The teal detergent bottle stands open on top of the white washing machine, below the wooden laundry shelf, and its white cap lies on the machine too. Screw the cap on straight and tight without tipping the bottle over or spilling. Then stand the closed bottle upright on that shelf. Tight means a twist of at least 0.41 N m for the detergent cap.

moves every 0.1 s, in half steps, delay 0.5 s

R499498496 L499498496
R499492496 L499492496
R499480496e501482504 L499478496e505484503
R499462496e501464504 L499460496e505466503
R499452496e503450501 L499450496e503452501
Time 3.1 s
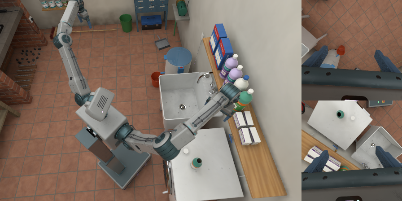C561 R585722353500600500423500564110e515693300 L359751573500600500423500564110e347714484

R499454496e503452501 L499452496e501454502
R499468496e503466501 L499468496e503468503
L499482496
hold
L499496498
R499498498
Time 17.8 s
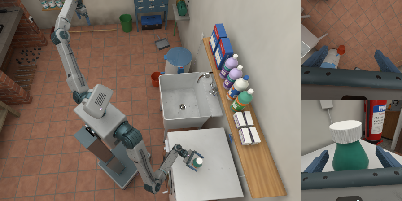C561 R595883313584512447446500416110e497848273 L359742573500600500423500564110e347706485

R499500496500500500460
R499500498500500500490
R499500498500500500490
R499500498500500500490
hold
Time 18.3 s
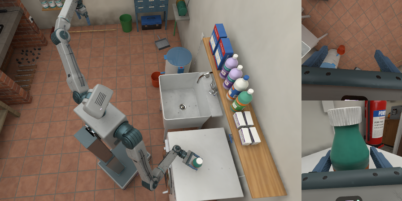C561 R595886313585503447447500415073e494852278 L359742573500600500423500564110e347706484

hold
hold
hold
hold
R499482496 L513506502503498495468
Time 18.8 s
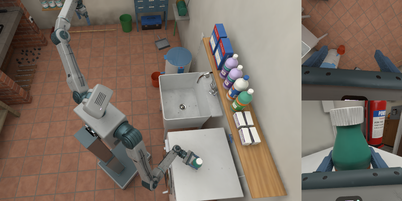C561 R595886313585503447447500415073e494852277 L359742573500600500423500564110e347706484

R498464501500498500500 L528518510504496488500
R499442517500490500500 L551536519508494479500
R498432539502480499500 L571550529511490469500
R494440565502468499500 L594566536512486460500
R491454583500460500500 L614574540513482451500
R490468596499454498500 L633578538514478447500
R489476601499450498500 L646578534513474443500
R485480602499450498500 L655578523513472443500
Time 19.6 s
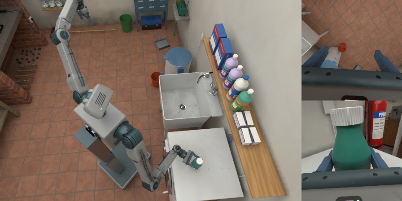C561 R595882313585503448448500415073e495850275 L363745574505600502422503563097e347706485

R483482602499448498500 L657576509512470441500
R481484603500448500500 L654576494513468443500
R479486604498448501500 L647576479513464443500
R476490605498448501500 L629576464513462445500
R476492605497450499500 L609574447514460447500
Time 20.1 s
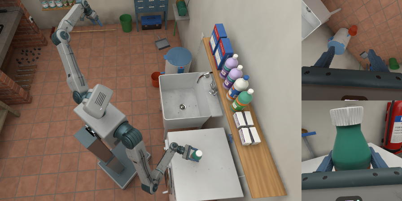C561 R594874329596504471471501404073e493848272 L385759582534593513419522555078e345709487

R474494606499448498500 L579570432513456451500
R474494607499448498500 L550564422512456454500
R472496608500448500500 L522550425509460463500
R470498609500450500500 L499540433506464473500
R471498611500450500500 L479534435503464476500
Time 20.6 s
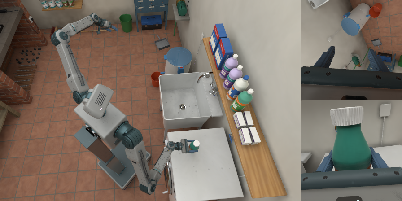C561 R591871350600504505505500400073e489849271 L415775582561573530422548540078e343710487

R470498613500448500500 L464536430501460477500
R469498618500448500500 L450540424498456475500
R467496616500450500500 L443542422494456477500
R469494603500456500500 L446538431493462479500
R472492587500464500500 L456534443492468482500
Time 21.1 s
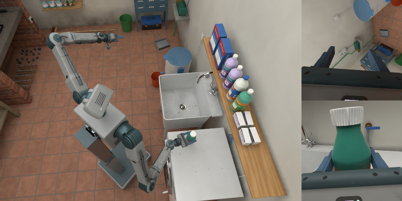C561 R586871371592503538539500408073e488852274 L426788570567551554430567523078e332716485

R476494575500470500500 L464530455491474484500
R479496570500472500500 L474530458491476486500e441686481
R472494583502468499500 L483536455486478484500e461668485
R466494595499466498500 L489542453485476480500e481652487
R467492591499468498500 L495540460485478480500e499680484
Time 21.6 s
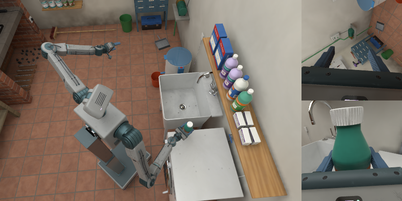C561 R580871393575503567567500425073e489857283 L418796556557543570437578503078e310738482

R471492577500474500500 L506536468486482482500
R474496561500478500500 L517534475486486484500
R476494554500482500500 L524530477485488486500
R480494553500482500500 L526528477487488485500
R476494556500482500500 L535530480485486486500
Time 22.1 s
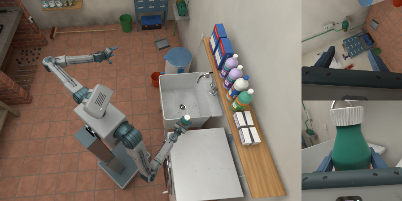C561 R574870412557502582582500443073e489863296 L413804547548543577449585485078e300776479

R474494563500480500500 L548534486482484485500
R470494569500480500500 L562536490480484483500
R468494576497478499500 L573540493477484482500
R463494586498476501500 L586542493472480484500
R459492593498474501500 L601544492466478486500
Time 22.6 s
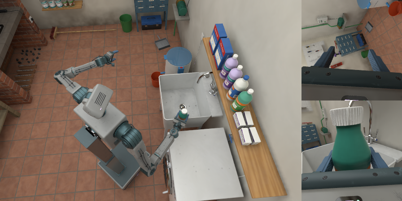C561 R570869424546502589589500454073e489866303 L416811543545545577460587473078e307808476

R452494604500472500500 L615544490461476490500
R448494616500470500500 L628544487456474494500
R441494629500468500500 L639542482451472497500
R439494636500468500500 L646538475446472501500
R436494639500468500500 L649534468444472504500
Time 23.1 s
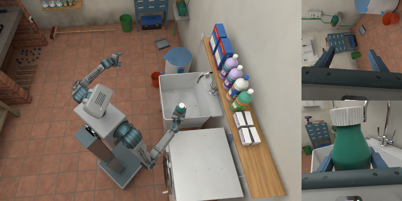C561 R564869438533503594594500467073e489869316 L427819542542551575473586457078e336842471

R436494639500468500500 L652526463443472506500
R434494640500468500500 L656520457446470507500
R434494638500468500500 L662516455446470509500
R432494638498468501500 L669512451449470511500
R431492636498468501500 L673512449451472512500
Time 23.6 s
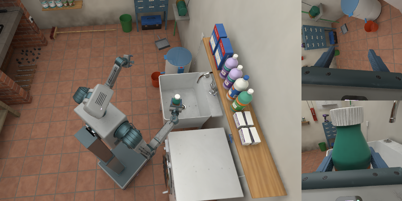C561 R554869462514503599599500486073e488870338 L452828540532571563487569429078e389856464

R430492633498470501500 L673512443453472511500
R429488622499472498500 L668514436457470510500
R432488607499474498500 L654516430461470511500
R440486585499478498500 L632516427467470509500
R454486559500484500500 L605516430472474509500
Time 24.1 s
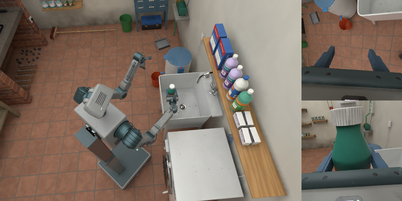C561 R542869490492503600600500508073e489865364 L484833533518591537502537407078e429841460

R473490532500490500500 L577512439479478507500
R485492513 L550508454485484505500
L527504472
hold
hold
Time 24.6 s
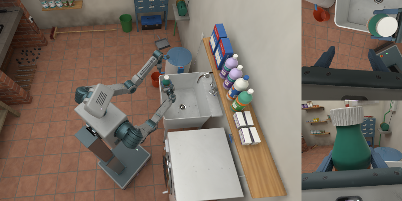C561 R528868515472503596596500528073e493852388 L519837520503600509521508402078e453814460

hold
hold
R497494497
hold
hold
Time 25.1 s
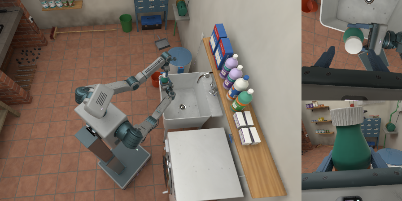C561 R526867518469503595595500531073e493850390 L528839513499600501529501404078e457806460

L494494496
hold
L494494496
hold
hold
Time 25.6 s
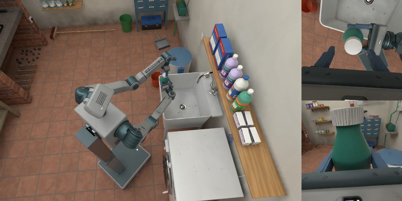C561 R526867518469503595595500531073e493850390 L528839513500600500529500404078e457806460

L498508492
L499522490
L498540488
L499548490
L498548492
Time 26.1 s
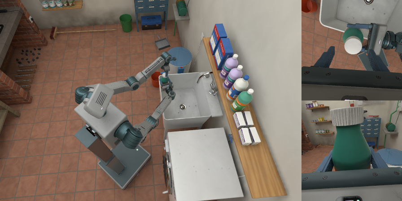C561 R526867518469503595595500531073e493850390 L528839513500600500529500404078e457807460

L498542494
L497528497
L497514497499500498500
hold
L497498497500500500494
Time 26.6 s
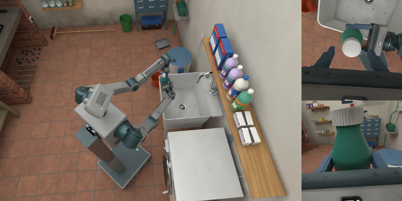C561 R526867518469503595595500531073e493850390 L528844512500600500529500404078e456809459

L497496497500500500500
hold
hold
L497496497500500500494
hold
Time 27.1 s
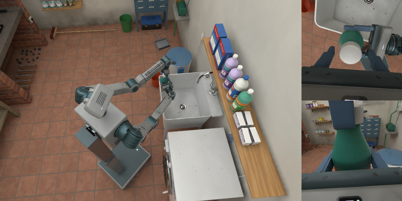C561 R526867518469503595595500531073e493850390 L528850511500600500529500404078e455811458

L495496497500500500494
hold
L495496497500500500494
hold
L497496497500500500494
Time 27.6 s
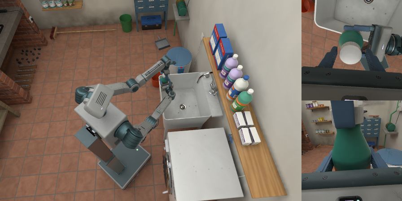C561 R526867518469503595595500531073e493850390 L528850511500600500529500404066e456811458

hold
L499496496500500500494
hold
L497496497500508500500
L497496497499542498500
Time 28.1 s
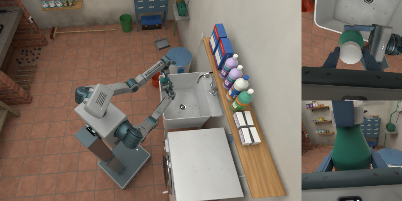C561 R526867518469503595595500531073e493850390 L528850511500600500529500404049e455811458

L497496497499582498500
L497498497500614500500
L497498497500630500500
L497498497500636500500
L496498495499638498500
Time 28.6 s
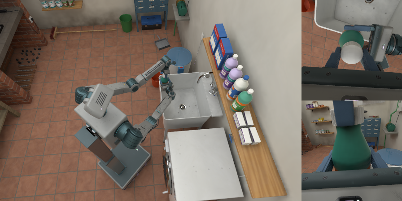C561 R526867518469503595595500531073e493850390 L528850511500600500529500404048e456811458

L496498495499638498500
L496498495499638498500
L496496495500638500500
L499498496500638500500
L498498494500638500500
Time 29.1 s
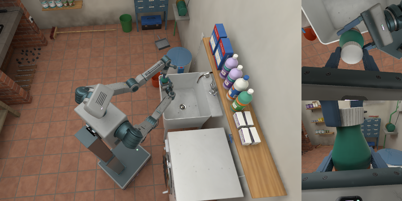C561 R526867518469503595595500531073e493850390 L528850512499600500460500408048e456811458

L498498494499638498500
L496498495499638498500
L496498495497638499500
L496498495498638501500
L496498495498638501500
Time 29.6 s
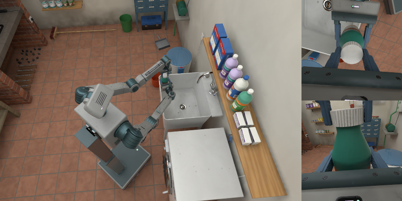C561 R526867518469503595595499531073e493851390 L528851512499600500403500478048e456811458

L496498495498638501500
L496498495497638499500
L496496495497638499500
L496496495497638499500
L496496495498638501500
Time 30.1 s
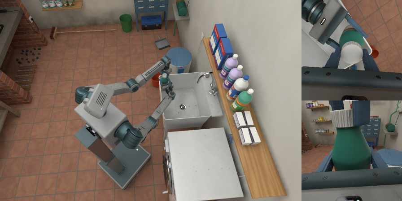C561 R526867518469503595595499531073e493851390 L528851512500600500424499565048e456811458

L496498495498636501500
L496498495498632501500
L496498495498628501500
L496496495497626499500
L494496496498624501500
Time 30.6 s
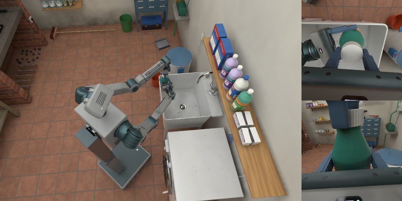C561 R526867518469504595595499531073e493851390 L528851512500600500508500600048e456811458

L494496496498624501500
L494498496500620500500
L495496497500590500500
L497496497500556500500
hold
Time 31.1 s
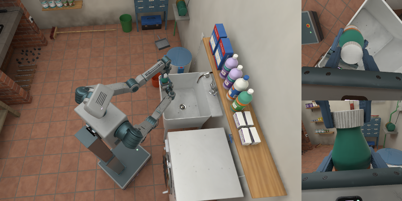C561 R526867518470504595595500530073e493851390 L528851511500600501583500556048e456811458

hold
L495496497500510500504
hold
hold
hold
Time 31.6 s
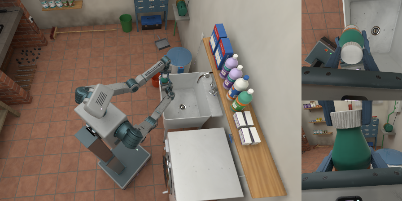C561 R526867518472503596596499528073e492851390 L528851511500600500600500494048e455811458

hold
hold
L497496497500506500531
hold
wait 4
L495488497
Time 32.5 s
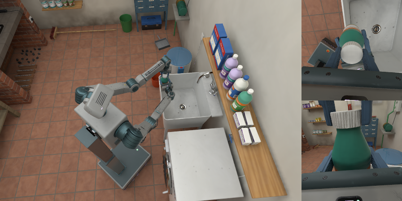C561 R526867518472503596596500528073e492851390 L528851511500600499600500490047e455811458

L495476497
L494456500
L489436504
R503496497500504500500 L468434517
R513498496500510500500 L440446535
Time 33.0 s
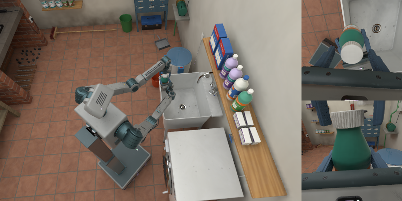C561 R526867518469503595595500531073e493850390 L528851511500600499599500488078e455811458

R530500494500518500500 L417464548
R546502493502528499500 L410476553
R566504489502540499500 L419484548
R582504481502550499500 L437488538
R597504468502556499500 L456492525
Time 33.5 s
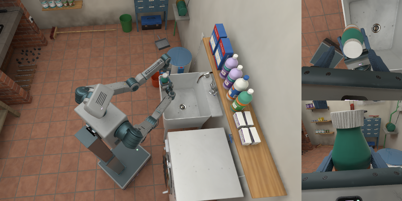C561 R526867518469503595595500531073e493850390 L527843512500600500599500488078e456809459

R603504456502560499500
R606500444502562499500
R603498435502564499500 L495496497
R600492425504564501500
R596488414504564501500
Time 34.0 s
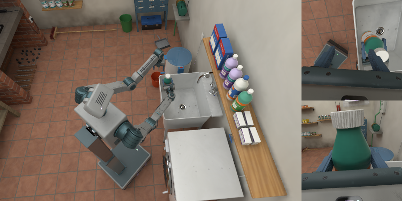C561 R538869516493503600600500507073e491854386 L511838523500600499599500488078e448816466

R589482405502562499500
R583476399502560499500
R576466391502560499500
R571454378500560500500
R568442362499562503500
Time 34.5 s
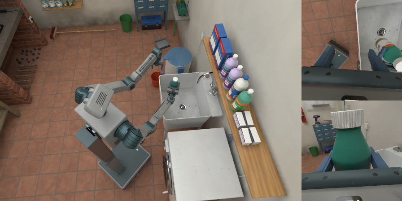C561 R557870507530502596596499470073e488858381 L509838524500600499599500488078e447816466

R563430347499562504500
R560416337499562504500
R554404333501560502500
R550396332501556502500
R547390335500552500500
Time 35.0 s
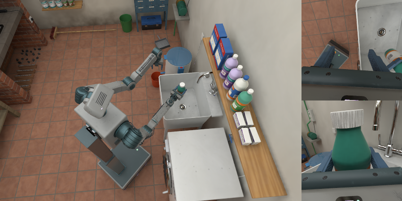C561 R574866488565500576576499435073e483863374 L509838524500600499599500488078e447816466

R545388336500548500500
R544384338500546500500
R542382339500544500500
R538380340501542497500
R534378341501540497500
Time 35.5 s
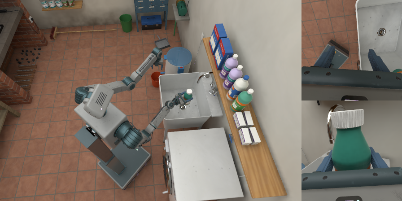C561 R586852458590503544544500410073e479867364 L509838524500600499599500488078e447816466

R534378339501540497500
R532378340501542497500
R532378340502542499500
R530378341500542500500
R528378341500544500500
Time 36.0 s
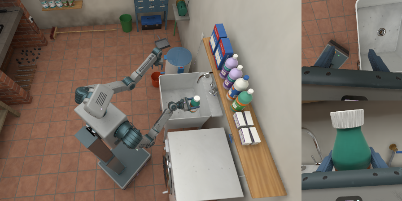C561 R595831426599504515515500401073e488868355 L509838524500600499599500488078e447816466

R527376339499544498500
R527378339501546497500
R529378339501548497500
R532378340501550497500
R536380341500550500500
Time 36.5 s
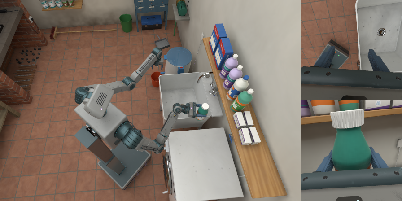C561 R602809396599504488488500401073e509863343 L509838524500600499599500488078e447816466

R540382341500552500500
R544388346499550498500
R545398355499546498500
R538414374499538498500
R530432400499530498500
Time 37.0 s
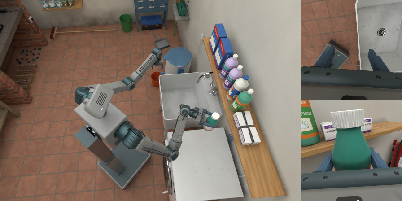C561 R609786365591504459459500409073e535846326 L510838524500600499599500488078e447816466

R517452431499522498500
R506470462
hold
hold
hold
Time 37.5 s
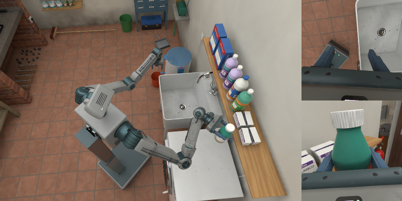C561 R619766334573504431431499427073e553819306 L510838524500600499599500488078e447816467

R495494497
hold
hold
hold
R492492501 L494498500
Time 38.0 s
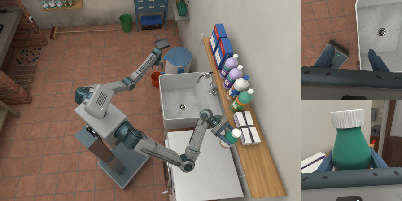C561 R622762328567503426426499433073e554816304 L510838524500600499599500488078e447816467

R490492501
R490492501
hold
hold
hold
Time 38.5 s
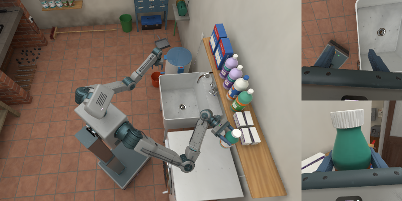C561 R622762327567503426426500433073e554816304 L510838524500600500599500488078e447816467

R499486485500504500500
R506478468500508500500
R519464441502514499500
R533458422502518499500
R560458409502518499500
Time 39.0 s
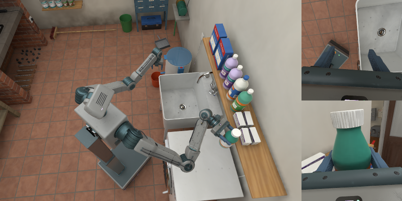C561 R621761328567503426426499433073e554816304 L509838524500600499599500488078e447816467

R591468405500516500500
R621480408
R643492415 L496498501
R646500425
R636504434
